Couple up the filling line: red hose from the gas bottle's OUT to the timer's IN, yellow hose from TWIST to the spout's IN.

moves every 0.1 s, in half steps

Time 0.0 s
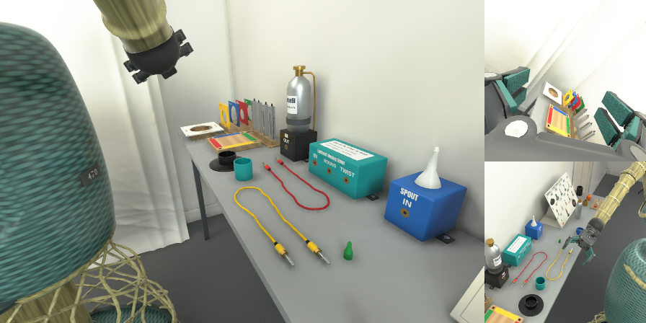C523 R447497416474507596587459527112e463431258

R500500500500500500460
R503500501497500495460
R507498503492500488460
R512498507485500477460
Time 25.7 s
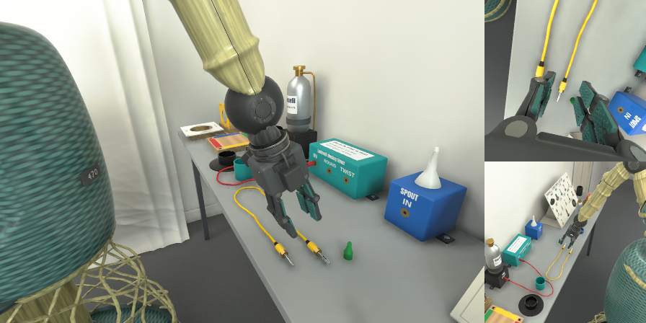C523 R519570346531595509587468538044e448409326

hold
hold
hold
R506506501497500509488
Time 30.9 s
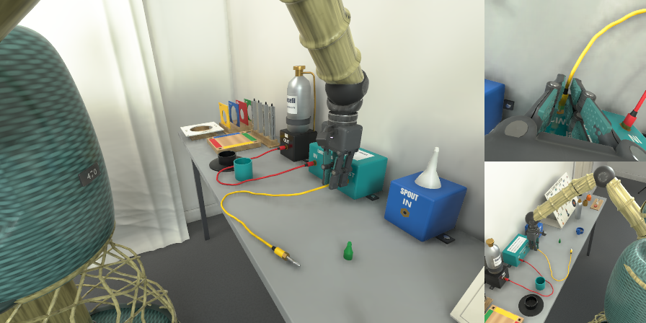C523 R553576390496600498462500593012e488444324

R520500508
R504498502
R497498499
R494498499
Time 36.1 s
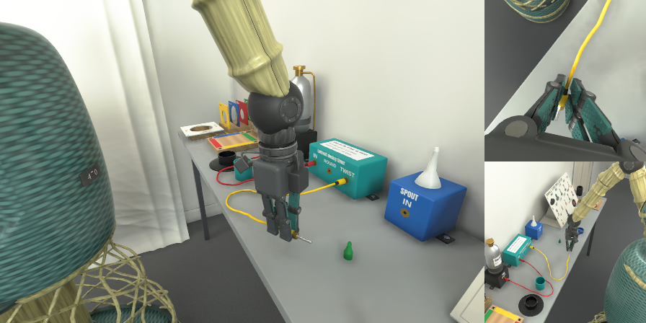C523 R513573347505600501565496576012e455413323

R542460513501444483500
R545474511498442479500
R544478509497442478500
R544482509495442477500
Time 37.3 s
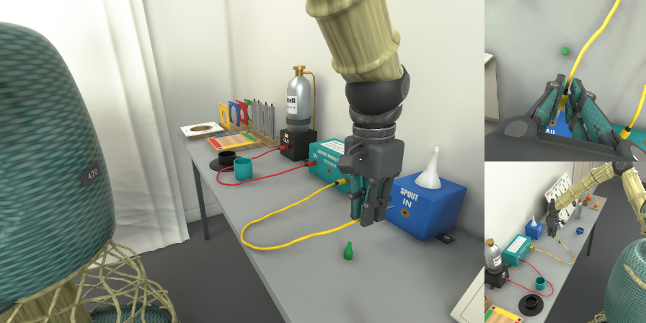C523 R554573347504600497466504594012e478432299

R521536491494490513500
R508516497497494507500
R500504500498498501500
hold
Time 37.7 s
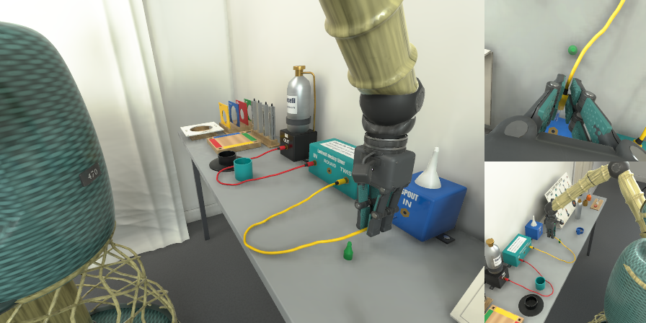C523 R556576347500600495463505593012e483438299

hold
hold
hold
R513500506
R526500514
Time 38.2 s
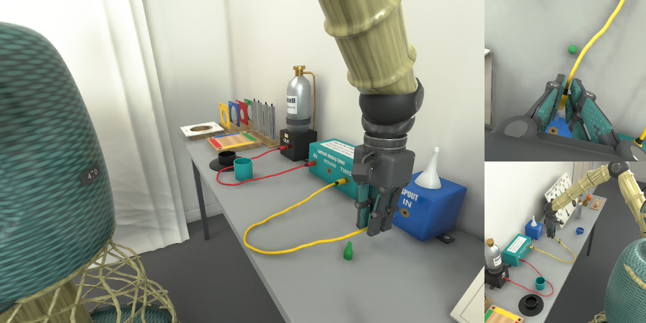C523 R557576347501600495463505593012e484438299

R529502515
R527500511e514518503
R524498511
R524498511
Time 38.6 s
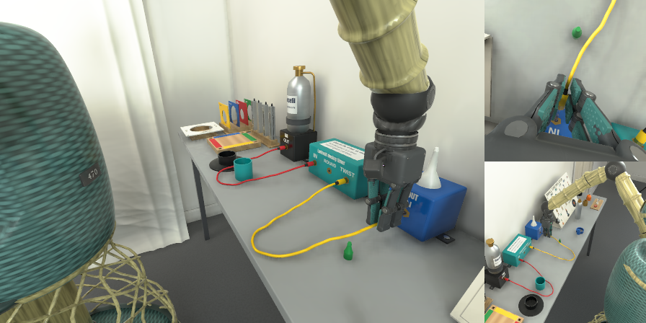C523 R562576350500600495463505593012e487442301

R529500512
R529500512
R530500513
R529500512
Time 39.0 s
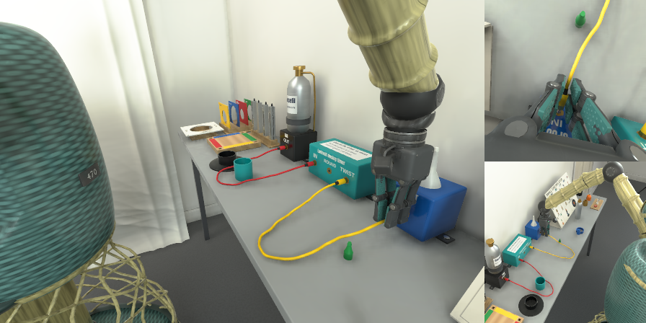C523 R567576352499600495463505593012e489445303

hold
R506500501
R499500498
R496500498
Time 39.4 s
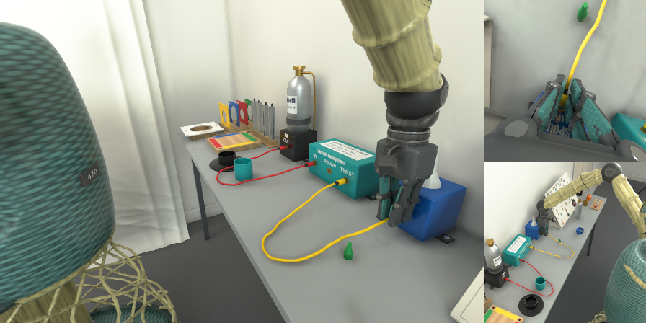C523 R569576352500600495463505593012e489446303

R494500499
hold
hold
R494500499500500500515
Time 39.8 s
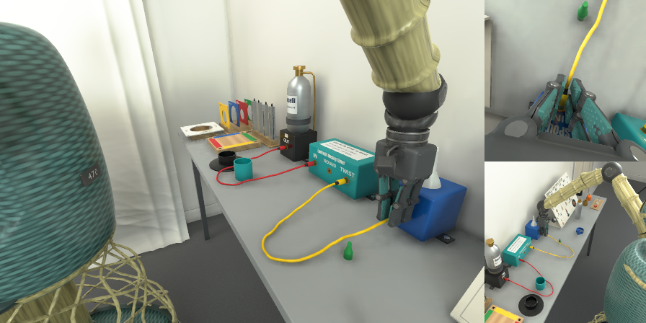C523 R569576352501600495463505593012e489445303

hold
hold
R500498500
R498492501
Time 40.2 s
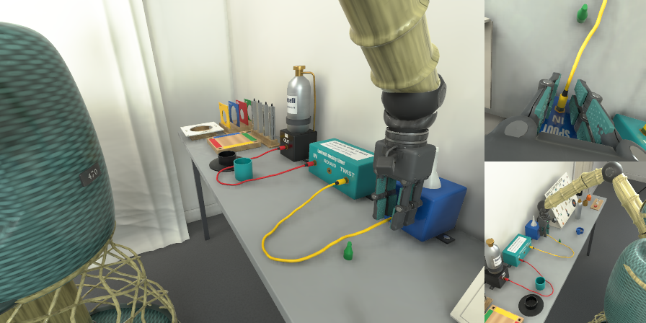C523 R568576352500600495463505593028e489445303

R496478501
R489456498
R480436494501500497500e467458479
R467426490502500492540e449442469
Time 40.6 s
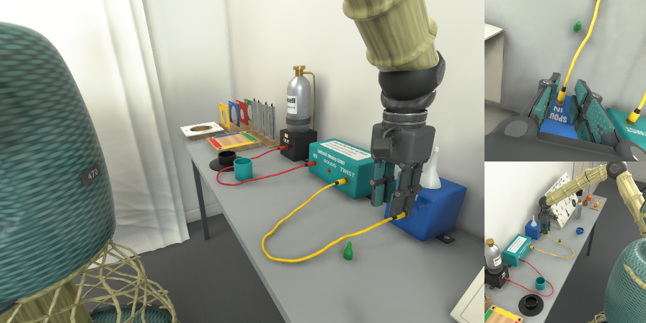C523 R565566351502600495463505593028e484439301

R454422485506500487540e432426466
R438424479507498481540e414416461
R426432472510498475540e397410460
R422444470511500473540e393416468
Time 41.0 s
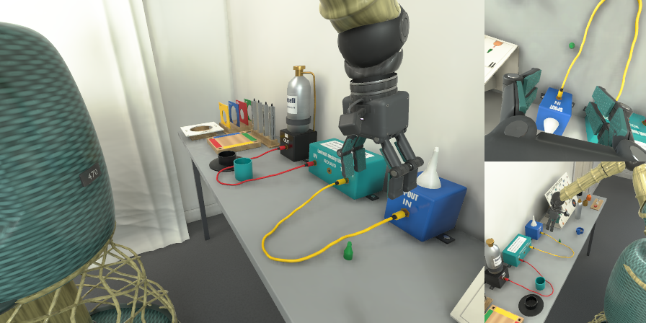C523 R551551346519598501463506593098e466422293

R429452472511500476525e400428480
R444466477507500481500e420446491
R461478485504500488500
R478488493503500493500
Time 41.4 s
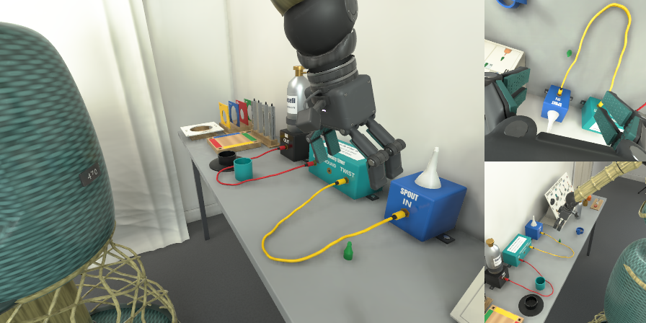C523 R540544342532595506464506593112e448409290

R493494497
hold
R500500500
hold
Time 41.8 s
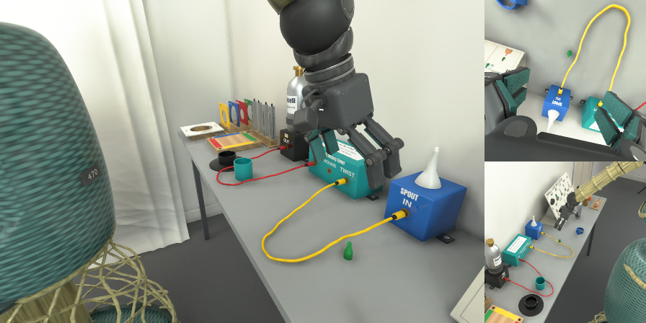C523 R540544342532595507464506593112e447408290

hold
hold
hold
hold
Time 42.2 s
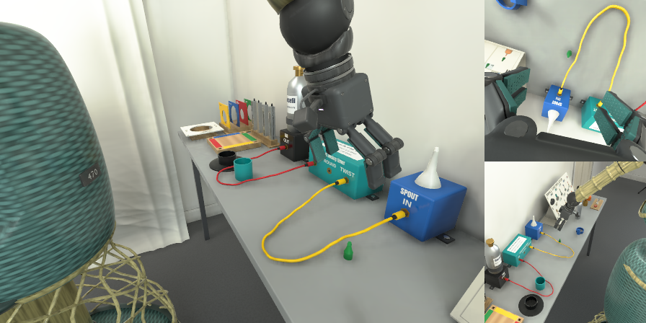C523 R540544342532595507464506593112e447408290

hold
hold
hold
hold
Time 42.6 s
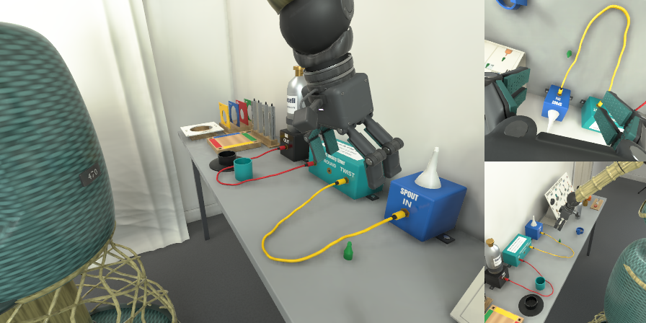C523 R540544342532595507464506593112e447408290

done
